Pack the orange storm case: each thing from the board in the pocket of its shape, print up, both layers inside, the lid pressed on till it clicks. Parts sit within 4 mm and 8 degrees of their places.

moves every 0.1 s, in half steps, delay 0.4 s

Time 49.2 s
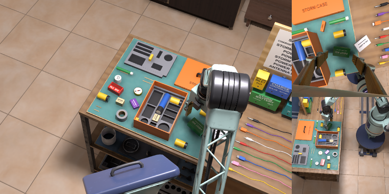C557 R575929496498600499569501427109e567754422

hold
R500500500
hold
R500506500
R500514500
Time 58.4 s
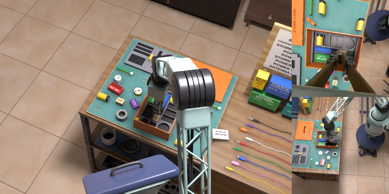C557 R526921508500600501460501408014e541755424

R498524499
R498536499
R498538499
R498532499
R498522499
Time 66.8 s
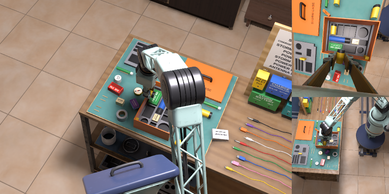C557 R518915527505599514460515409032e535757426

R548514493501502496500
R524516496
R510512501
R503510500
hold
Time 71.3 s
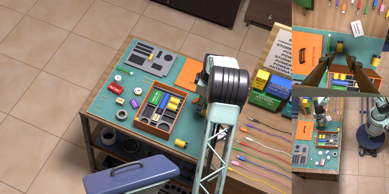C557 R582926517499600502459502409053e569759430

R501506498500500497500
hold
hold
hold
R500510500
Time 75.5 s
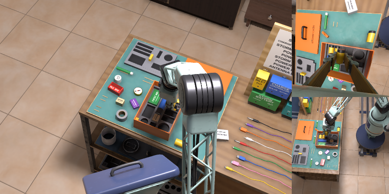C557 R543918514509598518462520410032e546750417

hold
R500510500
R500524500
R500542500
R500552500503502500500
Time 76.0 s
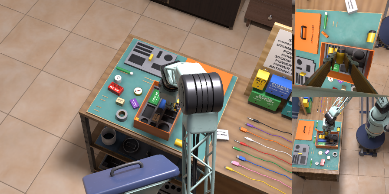C557 R543919514509598518462520410032e546751417

R500554500
R500546500
R500532500
R500522500
R500514500
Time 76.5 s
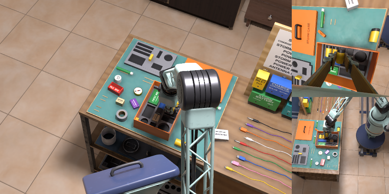C557 R543929514509598519461521410032e545754423

R500510500
R500506500
hold
hold
hold
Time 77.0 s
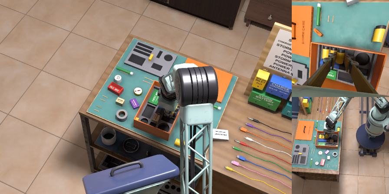C557 R543936514509598519461521411032e544758429

R498502499500500500510
R498502499500500500505
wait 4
R500502500
hold
R500496500
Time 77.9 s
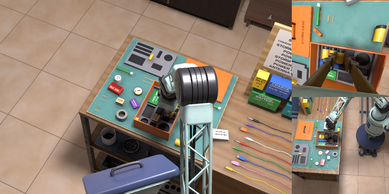C557 R543937514509598519461521411032e544758429

R500486500
R500464500
R500442500
R501432498
R502436494497500500500
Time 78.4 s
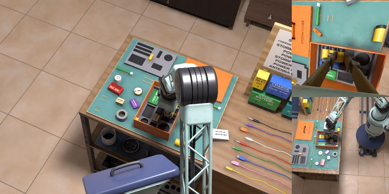C557 R543936514509598519461521410037e544758429

R507448480496500502503
R513464456492500504500
R521484431489500504513
R526502412488500505500
R528518401486502507504
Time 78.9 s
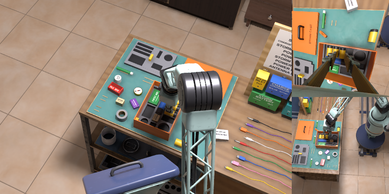C557 R543922513509598519461521410037e545752419

R531530401484502507500
R527540408484500507500
R525544417485500506500
R519544433486502504500
R512540458
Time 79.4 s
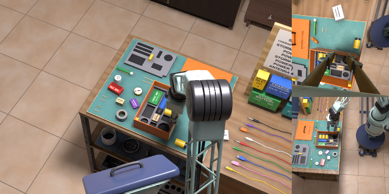C557 R549919493504599511460512409053e551745407

R506532477493500499500
R503522490
R501512498
hold
R500500500
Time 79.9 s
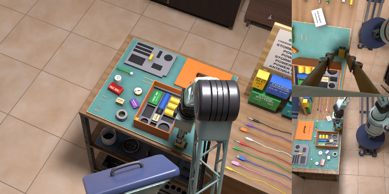C557 R555930474499600502458501409053e556746408

hold
hold
R500510500
R502522501
R502530501
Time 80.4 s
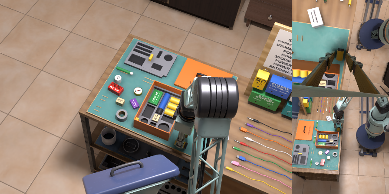C557 R555933472500600500459500409053e555747411

R500532500
R500524500
R500514500
R500506500
hold
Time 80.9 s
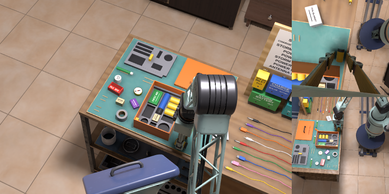C557 R555938472500600499459499409053e556749415

hold
R500498500500500500471
R500500500
hold
hold
hold
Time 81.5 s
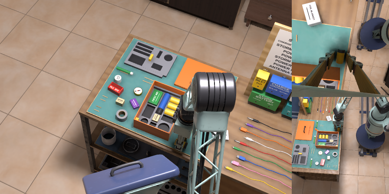C557 R555941472500600500459500409053e556751419

hold
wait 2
R500488500
R500474500502500501500
R499454502503500500500
R496436507505500497500
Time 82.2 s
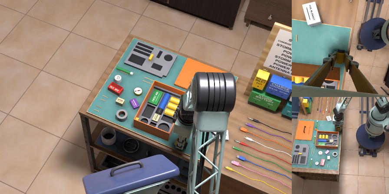C557 R555941472500600499459500409032e556751419

R490422518507500495500
R486424530508498496500
R478434545508498496500
R474446556508500496500
R464464571509500495500
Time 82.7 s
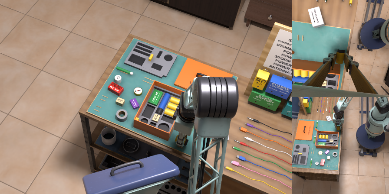C557 R555931473501600502459502409032e555746409

R458480582512498495500
R458496582512498495500
R464508571511498496500
R472516555
R482516537507500501500
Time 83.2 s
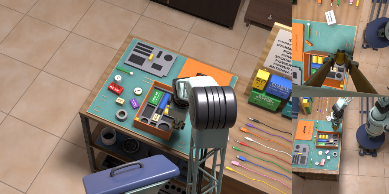C557 R549914486505599510459511409032e551742400

R492514519
R496512507
R499508502
R500504500
hold
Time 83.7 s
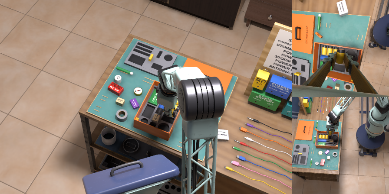C557 R540916504509598515461518410032e544747411

hold
R500500500
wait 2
R500512500
R500524500
R500542500
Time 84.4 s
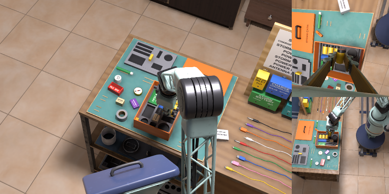C557 R539918505508598517461519410032e544748412

R500552500
R500554500
R498546499
R498532499
R500522500
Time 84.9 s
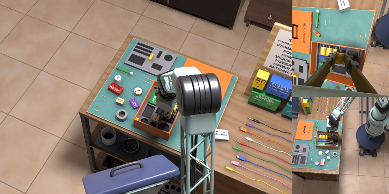C557 R539925505508598517461519410032e544750416

R501512498
R501512498
R500512500
R500510500
hold
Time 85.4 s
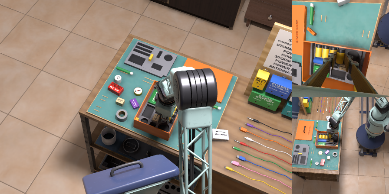C557 R539935505508598517461519410032e542755424

hold
R500498500
R500486500
R499466502
R500450500
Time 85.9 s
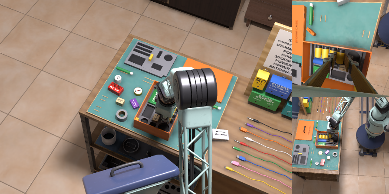C557 R539936505508598518460519410032e542755424

R498444499
R500448500
R500456500
R500466500
R500478500
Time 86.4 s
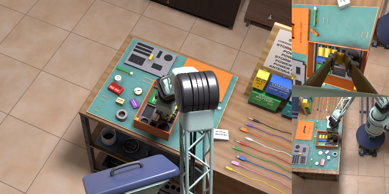C557 R539928505508598517461519410032e543752420

R502488501
hold
R500500500
hold
hold
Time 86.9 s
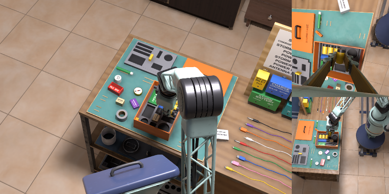C557 R539918505508598517461519410032e544748412

hold
R500510500
R500522500498500496500
R499538502496502489500
R496546502495504488500
R496552502496502492500
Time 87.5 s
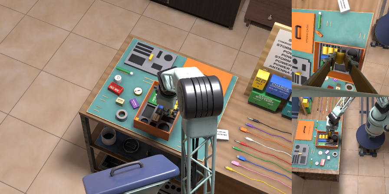C557 R539918505508598517461519410032e544748412

R497550500
R500538500503500500500
R501524498
R500514497
R500510500
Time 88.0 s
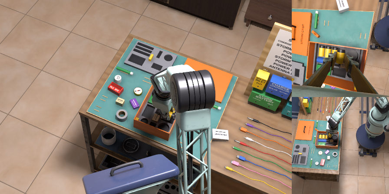C557 R539929505515598513460518410032e540754422

R500508500
hold
hold
hold
R500500500
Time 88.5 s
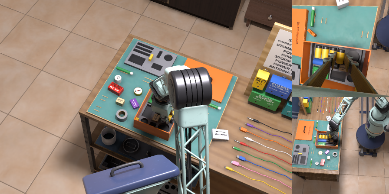C557 R539936505515598515460519410032e539757426

R500496500
R502494501
R503496500
R503502500
R500506500
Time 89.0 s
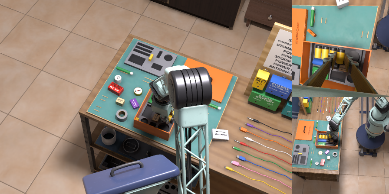C557 R539936505515598514460519410032e539757426

hold
R500500500
hold
hold
R500500500500500500510
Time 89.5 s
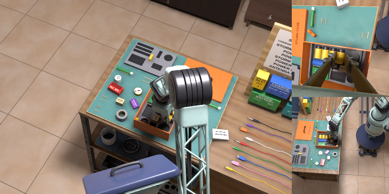C557 R539936505515598514460519410032e539757426

R500500500500500500505
hold
hold
R500496500
R500486500
R500470500
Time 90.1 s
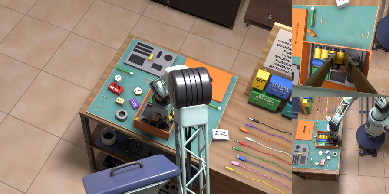C557 R539936505515598514460519410038e539757426

R500452500
R500442500
R499444502
R491458508497498500500
R478472523496496502500
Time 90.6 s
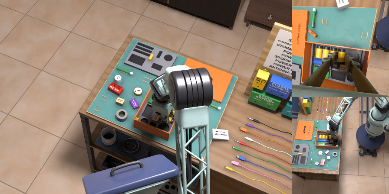C557 R539933505515598514461519410037e539755424

R464484540493490505500
R451492553490482509500
R443498559488476514507
R438504565489472517500
R435506568489472519513
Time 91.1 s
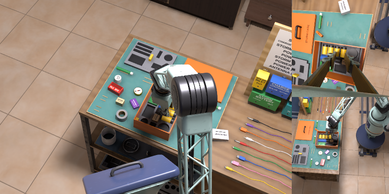C557 R537919507514598514462518409037e540751416

R434510567491470521500
R437512567492470522505
R435512568495472522500
R435514568496472523500
R434516567495472525500
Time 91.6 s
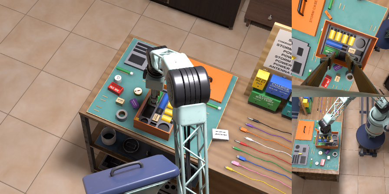C557 R521919524501600504482504402050e538760430

R435518568497472526500
R435520568498472527500
R438520565499474526500
R439522567499474526500
R440522562501476524500
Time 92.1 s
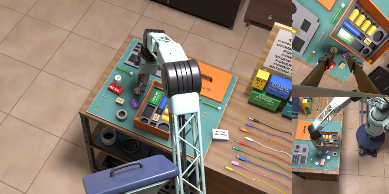C557 R503921542484598493510495401055e535776449

R448524556502482523500
R457522542503490518500
R470520533504496511500
R479516522
R488514514502502504500
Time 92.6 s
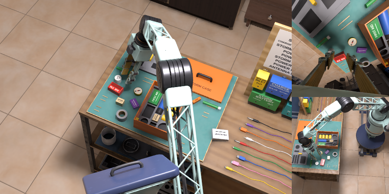C557 R486926560468593483537496407055e532799468

R495510506
hold
hold
hold
R500510500
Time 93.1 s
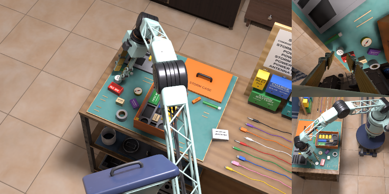C557 R478931568462591481543499410055e530812475

R500522500
R499532502
R499532502
R500526500
R500516500
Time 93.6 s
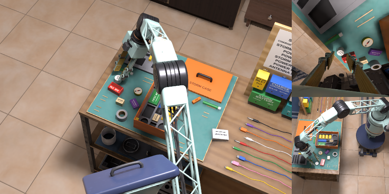C557 R478932568461590482542500409055e530812475

R500506500
hold
hold
R500500500500500500472
hold
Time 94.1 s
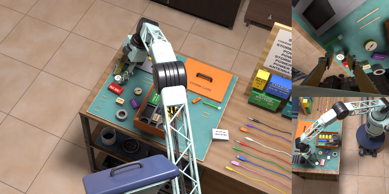C557 R478939568461590482542500409055e530815477

hold
hold
hold
hold
hold
hold
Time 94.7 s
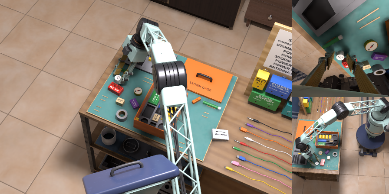C557 R478939568461590482542500409055e530815477

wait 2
R500490500
R503476497
R509458486
R516444472
R527440449
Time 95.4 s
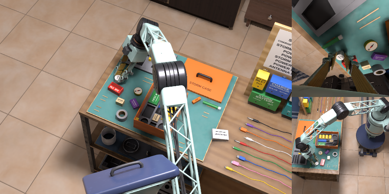C557 R478939568461590482542500409034e530815477

R536446431498498499500
R544454419
R548462415497496497500
R549470410
R549474410494496498500
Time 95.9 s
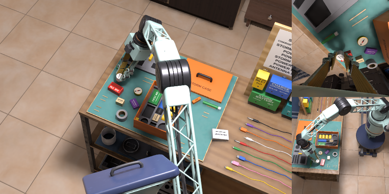C557 R481928562461590483541501409034e533802470

R550478409
R550484409494496498500
R550488409
R550490412496496499500
R546494416
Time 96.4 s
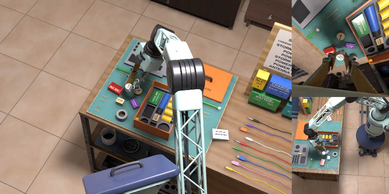C557 R494918538460590484542503409034e541779452

R541500425494496498500
R530506442
R522508461
R512510479
R505510491498498499500
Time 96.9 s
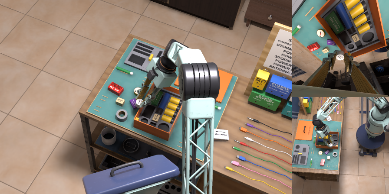C557 R508915513460590484543503410034e548764436

R501506498
R500502500
R500502500
hold
hold
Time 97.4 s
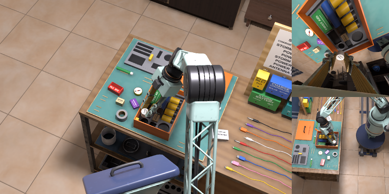C557 R513917503461590481544501410034e551761433

hold
R500510500
R500524500
R500544500
R500556500
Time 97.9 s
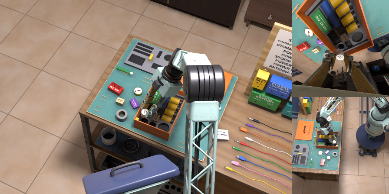C557 R513918503461590481545500411034e551761433

R500554500
R501542498
R500530500
R500520500
R500516500
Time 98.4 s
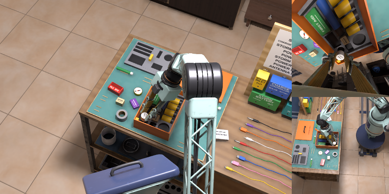C557 R513928503461590480545500411034e550765438

R500512500
R500506500
hold
hold
R500500500500500500510
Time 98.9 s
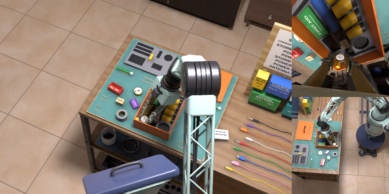C557 R513935503461590481545500411034e550769443

R500500500500500500505
hold
hold
R500496500
R500484500
R500466500
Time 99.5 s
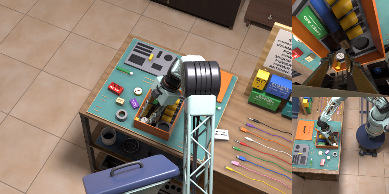C557 R513936503461590481545501411043e550769443

R500448500
R499440502
R496444505
R487458515501496498500
R473472532504492495500
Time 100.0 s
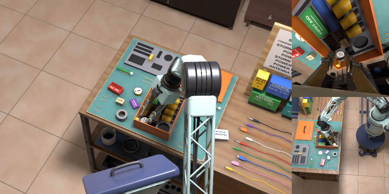C557 R513932503461590481545501410040e550767441

R456486549509486492521
R443498565513480487500
R436504574517476486540
R432510579518474484540
R429514579518474484540
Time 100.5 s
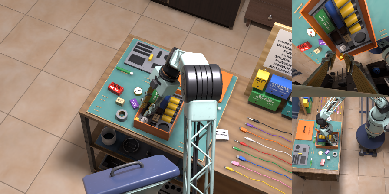C557 R510918507464591482547502412040e548762434

R429520579520474483527
R431526580520474483500
R433530577517476483500
R440532569516478484500
R449534559516480487500
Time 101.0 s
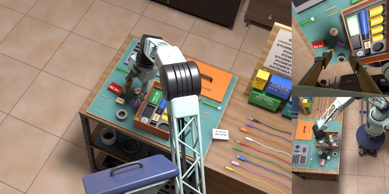C557 R493919527480597488567504425081e532770442

R460534545513486490500
R473532532509492495500
R485526518
R492518509
R497512503
